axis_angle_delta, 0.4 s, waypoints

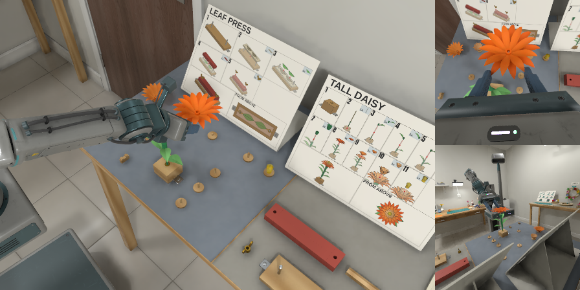R 550 -237 1051, 67 22 -71, 32 -95 0, 63. Camera 174 -798 1793, 41 47 -78, 76 -65 0

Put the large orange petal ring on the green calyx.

position: -8.7 5.0 1.1; rotation: -0.01 -0.01 -1.00 7.7; gripper: 5.6
